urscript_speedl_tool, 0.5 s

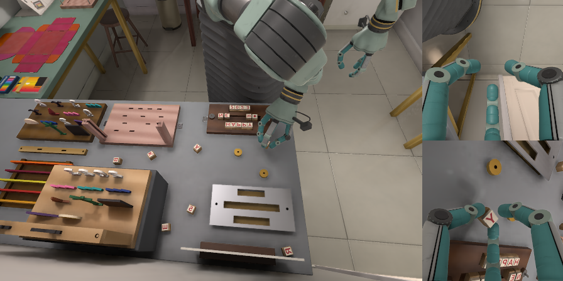R 141 579 309, -36 79 -50, -93 -31 20, 23, tips 0 -21 146, 15 8 145, -18 12 146. L 470 531 579, 0 100 0, 90 0 43, 39, tips 0 27 147, 24 -13 147, -23 -14 147. Base. Camera 640, -6 87 49, 100 7 0

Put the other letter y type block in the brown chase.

speedl(in_tool([-0.068, 0.021, -0.060, -0.26, -0.21, 0.61]), a=5) # right
rq_move(240) # right
set_thumb([0.000, 0.000, 0.000]) # right
set_index([0.000, 0.000, 0.000]) # right
set_middle([-0.001, -0.003, 0.000]) # right
speedl(in_tool([0.000, 0.000, 0.000, 0.00, 0.00, 0.00]), a=5) # left
rq_move(187) # left
set_thumb([0.000, 0.000, 0.000]) # left
set_index([0.000, 0.000, 0.000]) # left
set_middle([0.000, 0.000, 0.000]) # left
set_base([0.000, 0.000, 0.000])
